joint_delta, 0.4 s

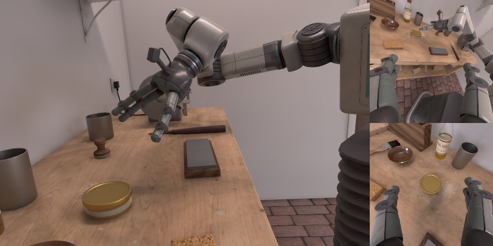R joints 67 68 -42 113 -132 76 -52, 656 -350 1042, 76 -14 -63, -7 -99 13, 126, tips 0 -75 146, 12 74 147, -12 74 147. L joints 57 36 -15 122 -88 82 -75, 456 55 1190, 25 -86 -45, -80 -45 40, 126, tips 0 75 145, 12 -74 147, -12 -74 147. Torso joints 206. Camera 921 101 1168, -63 -73 -25, -74 66 -7

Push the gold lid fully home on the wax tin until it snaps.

done
